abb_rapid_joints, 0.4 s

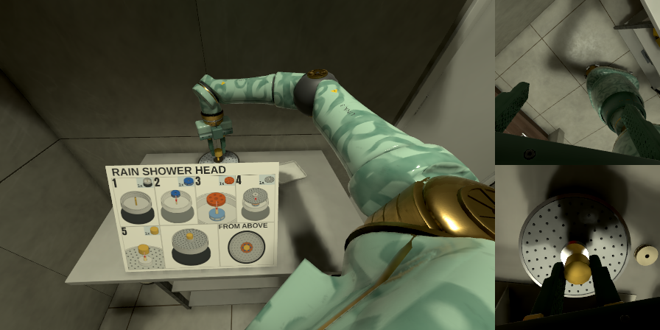R joints 105 39 -107 70 -110 98 -162, 588 -306 159, -1 -1 -100, -32 -95 1, 29. L joints 15 138 -3 118 162 -89 44, 344 387 350, 0 0 -100, 0 -100 0, 110. Torso joints 324. Base. Head -41 42. Camera 135 -54 546, 56 -49 -67, -66 -75 0
T_ROB_R: MoveAbsJ [105.1,39.2,-106.8,69.6,-110.1,97.7,-162.5], vmax, fine, tool0;
T_ROB_R: g_MoveTo 28.9;
T_ROB_L: MoveAbsJ [14.8,137.8,-2.5,118.3,162.1,-88.9,43.5], vmax, fine, tool0;
T_ROB_L: g_MoveTo 110.0;
Set_torso [323.6];
Set_base [0.0,0.0,0.0];
Set_head [-41.0,42.0];

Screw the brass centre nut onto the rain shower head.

T_ROB_R: MoveAbsJ [104.7,38.8,-106.7,69.6,-110.1,97.2,-162.5], vmax, fine, tool0;
T_ROB_R: g_MoveTo 15.3;
T_ROB_L: MoveAbsJ [14.8,137.7,-2.5,118.3,162.1,-88.9,43.5], vmax, fine, tool0;
Set_base [0.1,0.0,0.0];
